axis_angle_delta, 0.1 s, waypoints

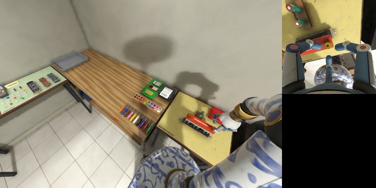R 450 -61 921, 0 -1 -100, -75 -66 0, 37, tips 0 -30 133, 22 13 132, -22 12 132. Base. Camera 2 197 1504, 51 38 -77, 59 -81 0

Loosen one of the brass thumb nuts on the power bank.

position: 0.0 0.0 -1.1; rotation: 0.00 0.00 -1.00 7.5; gripper: 3.7; thumb: 0.0 0.3 -0.1; index: 0.0 0.0 0.1; middle: -0.1 0.0 0.0
base: 0.0 0.1 0.0
